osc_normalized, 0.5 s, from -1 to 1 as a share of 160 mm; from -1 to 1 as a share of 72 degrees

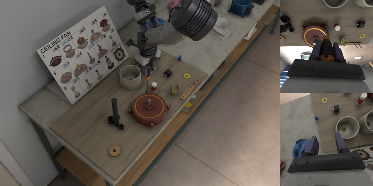R 210 4 179, -33 58 -75, 87 50 0, 50. L 330 291 203, 1 -1 -100, -93 -37 0, 33. Base. Camera 615 1105 1105, -19 -60 -78, -96 30 0

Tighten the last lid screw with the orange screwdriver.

[0.000, 0.000, 0.000, 0.000, 0.000, 0.000, -0.06, 0.003, -0.002, 0.003, 0.005, 0.006, 0.593, 1.00, 0.000, 0.000, 0.000]
